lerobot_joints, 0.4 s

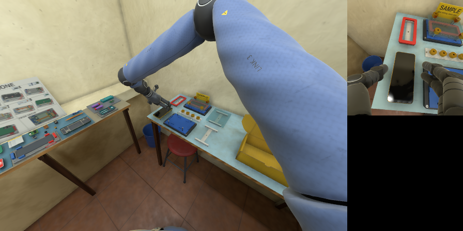R joints 118 -16 -126 84 -74 3 -60, 838 180 79, 49 -33 -81, -45 -89 8, 85, tips 0 -55 177, 15 52 178, -15 53 178. Torso joints 556. Base. Camera 141 10 581, 76 9 -64, 12 -99 0
{"j1.pos": 117.9, "j2.pos": -15.6, "j3.pos": -125.6, "j4.pos": 84.2, "j5.pos": -73.9, "j6.pos": 3.4, "j7.pos": -59.5, "grip.pos": 56, "thumb_x.pos": 0.0, "thumb_y.pos": -54.6, "thumb_z.pos": 176.7, "index_x.pos": 15.2, "index_y.pos": 52.4, "index_z.pos": 178.2, "middle_x.pos": -15.2, "middle_y.pos": 52.8, "middle_z.pos": 178.4, "t1.pos": 555.7, "forward.pos": 0.0, "left.pos": 0.0, "turn_left.pos": 0.0}

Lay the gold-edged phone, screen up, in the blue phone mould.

{"j1.pos": 117.0, "j2.pos": -15.7, "j3.pos": -126.1, "j4.pos": 84.2, "j5.pos": -73.6, "j6.pos": 2.7, "j7.pos": -59.2, "grip.pos": 55, "thumb_x.pos": 0.0, "thumb_y.pos": -54.0, "thumb_z.pos": 176.7, "index_x.pos": 15.2, "index_y.pos": 52.6, "index_z.pos": 178.2, "middle_x.pos": -15.2, "middle_y.pos": 52.7, "middle_z.pos": 178.4, "t1.pos": 555.6, "forward.pos": 0.1, "left.pos": 0.0, "turn_left.pos": 0.0}
